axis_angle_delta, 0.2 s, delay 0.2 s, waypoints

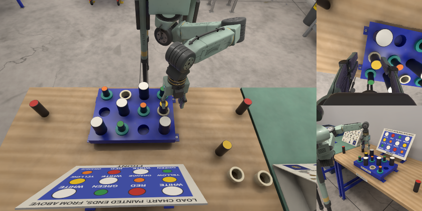R 686 3 177, 1 0 -100, 19 -98 0, 62. Base. Camera 1078 -81 770, -54 3 -84, 2 100 3

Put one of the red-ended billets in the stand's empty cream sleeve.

position: -7.9 6.1 -1.0; rotation: -0.26 0.74 -0.62 0.7
base: 0.0 0.0 0.0
